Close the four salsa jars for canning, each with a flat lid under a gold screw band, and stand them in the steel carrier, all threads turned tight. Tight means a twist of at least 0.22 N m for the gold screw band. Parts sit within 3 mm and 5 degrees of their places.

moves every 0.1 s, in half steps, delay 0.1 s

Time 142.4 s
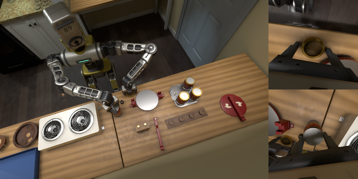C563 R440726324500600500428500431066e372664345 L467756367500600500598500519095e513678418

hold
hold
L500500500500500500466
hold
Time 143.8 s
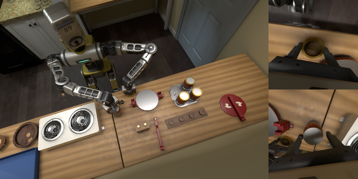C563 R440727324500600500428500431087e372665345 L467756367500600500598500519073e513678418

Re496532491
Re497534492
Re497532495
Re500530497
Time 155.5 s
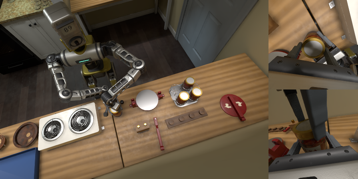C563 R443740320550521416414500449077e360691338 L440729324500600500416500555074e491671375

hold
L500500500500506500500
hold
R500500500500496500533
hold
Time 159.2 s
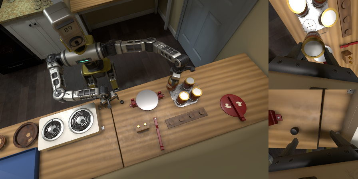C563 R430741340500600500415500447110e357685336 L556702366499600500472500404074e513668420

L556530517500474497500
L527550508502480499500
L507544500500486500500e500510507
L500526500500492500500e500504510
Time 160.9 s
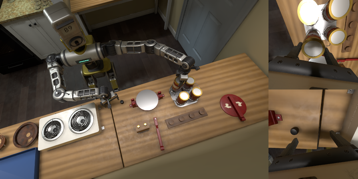C563 R430741340500600500415500447110e358685336 L564713369500600500490500401074e513671418

L498534501
L499546498
L500550500
L498544501
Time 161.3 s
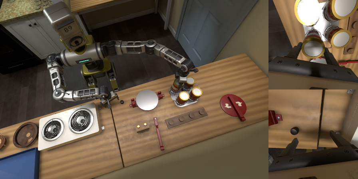C563 R430741340500600500415500447110e358685336 L564722369500600500490500401074e513674419

L498528501
L497512500
hold
hold
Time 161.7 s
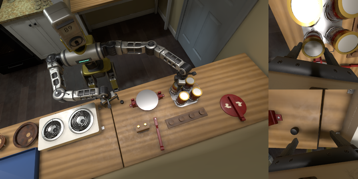C563 R430741340500600500415500447110e358685336 L564728369500600500490500401074e513675420

L501498502
hold
L501502502500500500519
hold
L500502500
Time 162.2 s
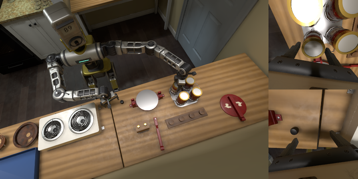C563 R430741341500600500415500447110e358685336 L564729369500600500490500401093e513675420

hold
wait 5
L500502500
hold
hold
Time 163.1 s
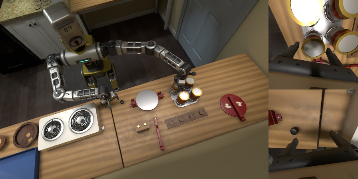C563 R430741340500600500415500447110e358685336 L564729369500600500490500401093e513675420

hold
R500488500 L500486500
R500474500 L500468500
R500452500 L500440500
R500432500 L500418500
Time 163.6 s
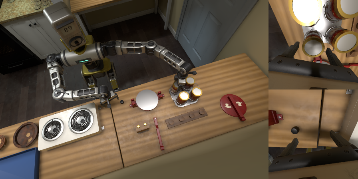C563 R430737341500600500415500447110e358682336 L564724369500600500490500401093e513674419

R500414500 L500410500
R500406500501500502500 L500414500
R500412500 L500436500e492468481
R500424500 L500460500
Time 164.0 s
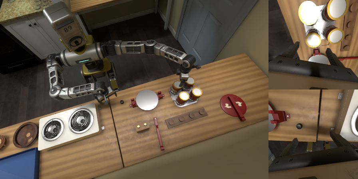C563 R430717341500600500415500447110e359672337 L564705369500600499490499401093e512667415

R500446500 L500482500
R500468500e501474504
R500486500e500484503
L500500500
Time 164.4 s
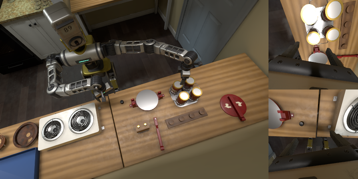C563 R430707341500600500415500447110e359667338 L564701369500600500490500401093e511666414

hold
hold
hold
hold
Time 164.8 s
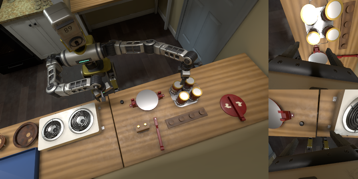C563 R430707340500600500415500447110e359667338 L564701369500600500490500401093e511666414

hold
hold
hold
hold
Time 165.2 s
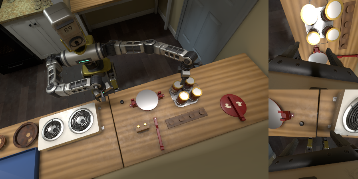C563 R430707340500600500415500447110e359667338 L564701369500600500490500401093e511666414

done
